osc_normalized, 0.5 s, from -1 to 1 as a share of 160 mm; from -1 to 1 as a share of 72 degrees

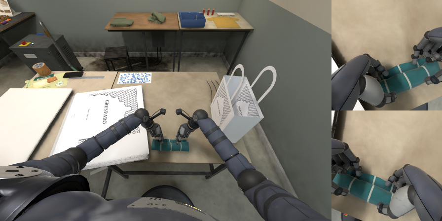R 440 7 46, -66 32 -69, 75 13 -65, 26, tips 14 18 124, 15 76 125, 6 44 74, -10 41 66, -22 40 59. L 424 95 47, -52 -52 -68, -74 -13 66, 25, tips 15 -19 124, 15 -75 126, 7 -43 74, -10 -40 66, -21 -39 59. Base. Camera 124 15 741, 59 12 -80, 19 -98 0

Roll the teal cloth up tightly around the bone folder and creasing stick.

[-0.004, -0.007, 0.194, 0.058, -0.338, 0.006, 0.33, 0.000, -0.018, 0.000, 0.000, 0.024, 0.000, 0.000, 0.000, 0.000, 0.000, 0.000, 0.000, 0.000, 0.000, 0.000, 0.002, -0.002, 0.188, 0.056, -0.338, 0.000, 0.34, 0.000, 0.034, 0.000, 0.000, -0.027, 0.000, 0.000, 0.000, 0.000, 0.000, 0.000, 0.000, 0.000, 0.000, 0.000, 0.000, 0.000, 0.000]
